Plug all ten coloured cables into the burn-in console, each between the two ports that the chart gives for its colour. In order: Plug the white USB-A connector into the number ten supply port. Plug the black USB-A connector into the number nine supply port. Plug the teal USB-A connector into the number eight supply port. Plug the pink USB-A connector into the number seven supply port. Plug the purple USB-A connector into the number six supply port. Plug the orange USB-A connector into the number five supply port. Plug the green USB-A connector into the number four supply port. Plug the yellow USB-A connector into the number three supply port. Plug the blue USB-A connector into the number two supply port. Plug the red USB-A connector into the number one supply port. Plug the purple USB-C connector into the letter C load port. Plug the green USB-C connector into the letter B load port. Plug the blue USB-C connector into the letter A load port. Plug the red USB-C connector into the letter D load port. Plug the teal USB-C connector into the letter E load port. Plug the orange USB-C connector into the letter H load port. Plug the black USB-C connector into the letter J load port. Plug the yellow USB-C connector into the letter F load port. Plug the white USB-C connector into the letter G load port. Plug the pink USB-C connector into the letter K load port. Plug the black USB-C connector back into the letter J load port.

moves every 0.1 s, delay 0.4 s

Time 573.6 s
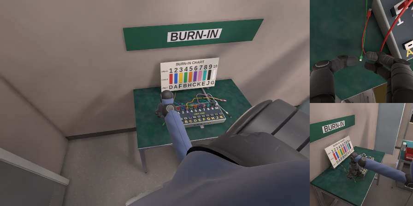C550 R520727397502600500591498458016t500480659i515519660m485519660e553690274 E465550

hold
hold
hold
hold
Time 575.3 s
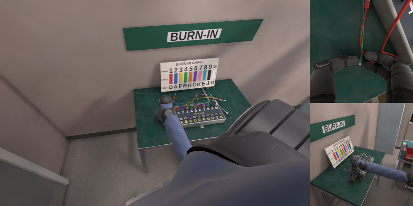C550 R520733396505600504588498452015t500481659i515518660m485518660e559690272 E465550

R500503498
R500503499
R500503499
R500498499
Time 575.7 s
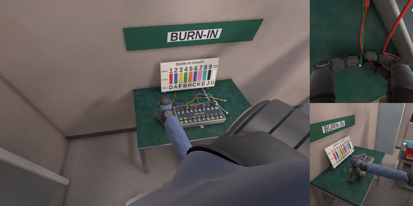C550 R520735396505600505588498452015t500481659i515518660m485518660e559690271 E465550

hold
hold
hold
hold
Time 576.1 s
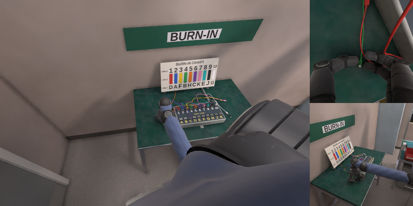C550 R520736396505600505588498453014t500481659i515518660m485517660e559690271 E465550

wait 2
R500499499499500500500
R500500500498501501500t500505500i500495500m500495500
hold
R500499499500500500500i500495500
Rt500503500i500495500m500496500
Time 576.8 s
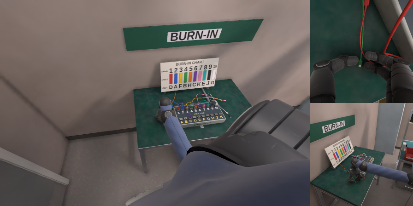C550 R521736396505600505588498452014t500481659i515518660m485517660e559690271 E465550

Rt500503500i500495500m500495500
Rt500498500i500495500m500501500
Ri500495500m500501500
Ri500495500
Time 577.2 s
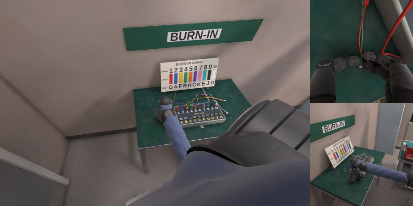C550 R521736396504600503588498452005t500485659i515513660m485513660e557690271 E465550

Ri500495500
Rt500503499i500499499m500499500
R500500499t500505498i500499498m500497499
hold
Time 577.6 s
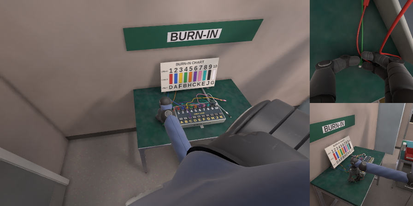C550 R521736396504600503588498452003t500484659i515507660m485513660e557690271 E465550

hold
R499499499t500504498i500498499
Rm500496499
Rt500505498
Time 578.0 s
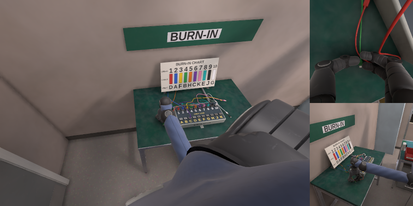C550 R521736396504600503588498452001t500485658i515505659m485512659e557690271 E465550

hold
hold
R500498499t500505497i500497498m500495498
R500495499t500506497i500496498
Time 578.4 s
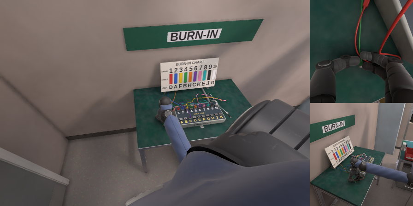C550 R520736396504600503588498452000t500486658i515505659m485512660e557690271 E465550

R500491499m500494498
R500487498
R500484499
R500483499
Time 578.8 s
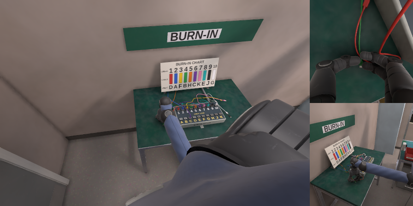C550 R521736396504600503588498452000t500486659i515505659m485512660e557690271 E465550

R500488499t500507496
hold
hold
hold
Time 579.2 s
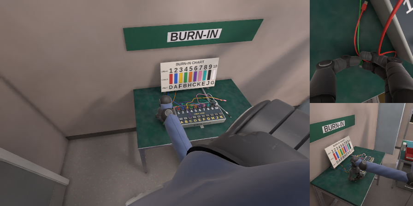C550 R521730396504600504588498452000t500486659i515504659m485512660e559690272 E465550

hold
R498497498500497500500
R496496498500493500500t500505497i500498499m500495498
R492494498500486500500t500503498i500499500m500496499
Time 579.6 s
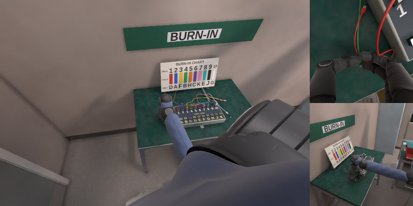C550 R521729396504600504588498452000t500487659i515504659m485512660e559690273 E465550

R489492497500479500500
R485490497500473500500t500504498
R483489498500469500500i500498499m500496498
R481491500500467500500t500505497i500497499m500496498
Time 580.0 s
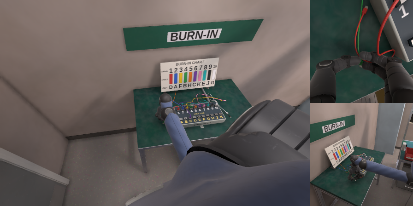C550 R519728396504600504591498459000t500487659i515504659m485512660e557690272 E465550

R481495502501466500500t500506496m500496498e472501499
R483502504501468500500t500507496i500496498m500496498
R486507504500472501500m500495498
R491509503500483501500i500496498
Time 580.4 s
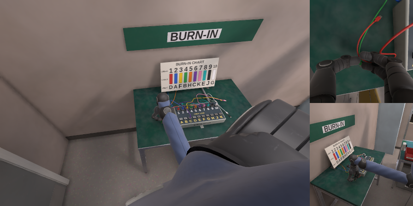C550 R513724395502600504600498499000t500486659i515504659m485510660e550690272 E465550

R495509502500494500500
R498506501m500496499
R500503500t500505497i500498499m500497500
R500500499501500500500i500499500m500498500
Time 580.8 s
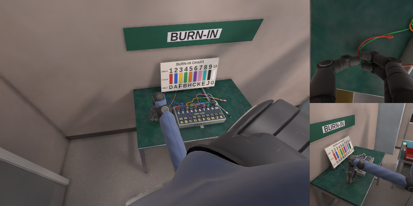C550 R506726397499600505591499542000t500487660i515504659m485510659e541690272 E465550

Rt500504497
hold
R500499499i500498499
hold
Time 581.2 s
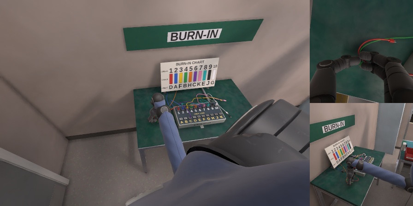C550 R506729398500600505590498544000t500487660i515503659m485510659e541690272 E465550

hold
hold
R498498501500502500500
R497498504500506500500
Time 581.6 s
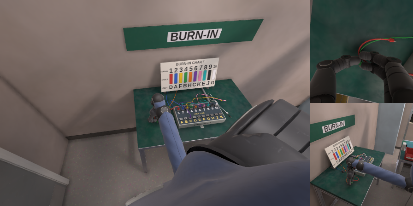C550 R506729398500600505590498544000t500487660i515504660m485510660e542690272 E465550

R494498508500512500500
R492499512500517500500
R488499517500522500500t500505497
R488499520500525500500m500497499
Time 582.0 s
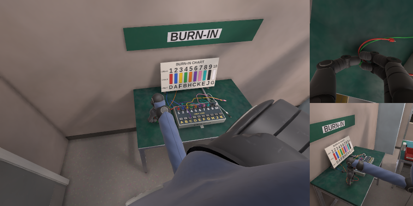C550 R505729399500600505591498542000t500487660i515504660m485510660e542690273 E465550

R487498522500527500500t500506496i500497498
R488499522500528500500t500507496m500496499
R489500523501528500500t500507495i500496498m500495498
R492501523501527500500t500508495
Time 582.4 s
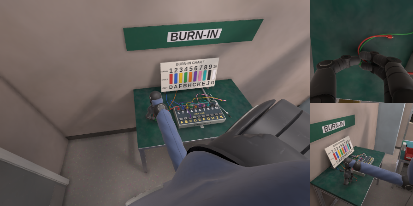C550 R501729405501600505599498515000t500487660i515504660m485510660e545689283 E465550

R494501523500526501500i500496498
R495502521500524501500
R496502517501517500500
R497501514501509499500
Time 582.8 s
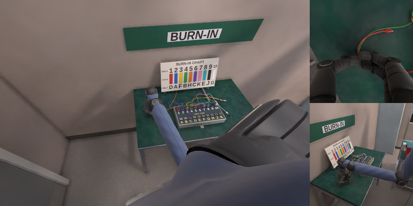C550 R497730415504600504597497474000t500487660i515503659m485509660e546687297 E465550

R499501509501504500500t500507495
R499499505t500505496i500498499m500497499
Rt500505497
hold
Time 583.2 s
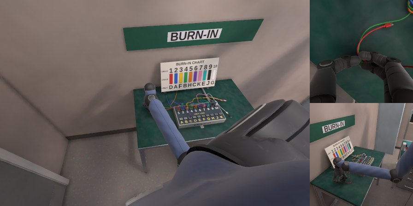C550 R495732424504600503584498446000t500487660i515503659m485509660e544685305 E465550

R500499499
hold
R500499499
R500502499t500508495i500496498m500495498
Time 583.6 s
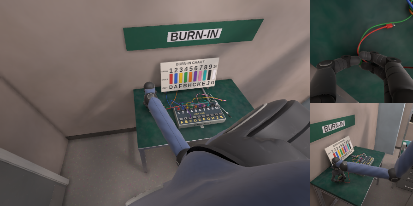C550 R495732426504600503583498444000t500487660i515503659m485509660e543685306 E465550

R500505499
R500505498m500494498
R500504499
R500502499t500504496i500502499m500499499
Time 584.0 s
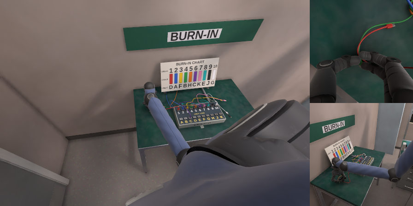C550 R495732427504600503583498445000t500487660i515503659m485509660e543685306 E465550

Rt500496497i500512500m500506500
Rt500490500i500516501m500512501
Rt500489501i500517501m500512501
Rt500493500i500510501
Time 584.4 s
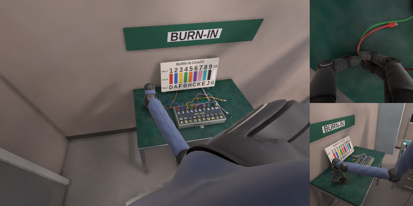C550 R495735427504600503583498445000t500487660i515503659m485509659e542685306 E465550

Rt500497500m500503500
Rt500499499
hold
Rt500501500
